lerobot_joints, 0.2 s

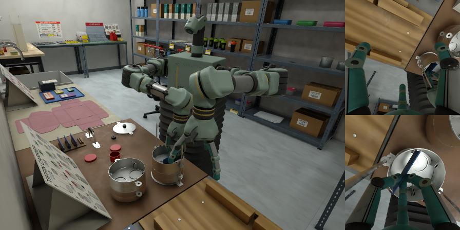R joints 94 -11 -98 85 -125 97 -9, 440 167 973, 16 2 -99, -23 -97 -5, 0, tips 0 -9 146, 6 5 146, -5 4 146. L joints 110 43 -103 73 -115 116 -61, 574 337 1109, 0 0 -100, 62 -79 0, 142, tips 0 81 147, 70 -41 147, -71 -41 147. Torso joints 404. Base. Camera 1037 555 1499, -74 -51 -43, -58 81 4
{"right_j1.pos": 94.0, "right_j2.pos": -11.2, "right_j3.pos": -98.4, "right_j4.pos": 85.0, "right_j5.pos": -124.7, "right_j6.pos": 97.3, "right_j7.pos": -9.1, "right_grip.pos": 0, "right_thumb_x.pos": 0.0, "right_thumb_y.pos": -9.0, "right_thumb_z.pos": 146.4, "right_index_x.pos": 5.7, "right_index_y.pos": 4.6, "right_index_z.pos": 145.9, "right_middle_x.pos": -5.5, "right_middle_y.pos": 4.5, "right_middle_z.pos": 146.1, "left_j1.pos": 110.1, "left_j2.pos": 42.9, "left_j3.pos": -103.5, "left_j4.pos": 73.4, "left_j5.pos": -115.0, "left_j6.pos": 115.9, "left_j7.pos": -61.1, "left_grip.pos": 100, "left_thumb_x.pos": 0.0, "left_thumb_y.pos": 81.3, "left_thumb_z.pos": 147.2, "left_index_x.pos": 70.3, "left_index_y.pos": -40.8, "left_index_z.pos": 146.7, "left_middle_x.pos": -70.8, "left_middle_y.pos": -40.8, "left_middle_z.pos": 147.1, "t1.pos": 403.6, "forward.pos": 0.0, "left.pos": 0.0, "turn_left.pos": 0.0}

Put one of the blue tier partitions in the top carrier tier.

{"right_j1.pos": 94.0, "right_j2.pos": -11.1, "right_j3.pos": -98.5, "right_j4.pos": 85.1, "right_j5.pos": -124.7, "right_j6.pos": 97.3, "right_j7.pos": -9.1, "right_grip.pos": 4, "right_thumb_x.pos": 0.0, "right_thumb_y.pos": 6.5, "right_thumb_z.pos": 137.8, "right_index_x.pos": -12.2, "right_index_y.pos": -6.5, "right_index_z.pos": 132.9, "right_middle_x.pos": 10.6, "right_middle_y.pos": -6.5, "right_middle_z.pos": 134.0, "left_j1.pos": 110.1, "left_j2.pos": 42.9, "left_j3.pos": -103.5, "left_j4.pos": 73.5, "left_j5.pos": -115.0, "left_j6.pos": 115.9, "left_j7.pos": -61.1, "left_grip.pos": 100, "left_thumb_x.pos": 0.0, "left_thumb_y.pos": 80.8, "left_thumb_z.pos": 147.3, "left_index_x.pos": 70.4, "left_index_y.pos": -40.8, "left_index_z.pos": 146.7, "left_middle_x.pos": -70.8, "left_middle_y.pos": -40.7, "left_middle_z.pos": 147.1, "t1.pos": 403.6, "forward.pos": 0.0, "left.pos": 0.0, "turn_left.pos": 0.0}
